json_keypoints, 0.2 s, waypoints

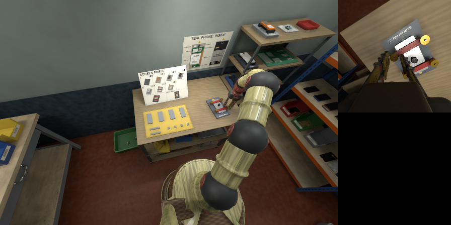R 627 -401 65, 0 0 -100, 30 95 0, 34. Base. Camera 49 178 967, 53 -6 -85, -11 -99 0
{"arm": {"points": [626.8, -401.8, 185.1, 618.6, -427.3, 65.1, 634.6, -375.7, 65.2]}, "base": [0.0, 0.0, 0.000]}

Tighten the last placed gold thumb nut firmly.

{"arm": {"points": [626.3, -401.7, 185.0, 623.1, -428.2, 64.9, 628.6, -374.4, 65.1]}, "base": [0.2, -0.1, 0.000]}
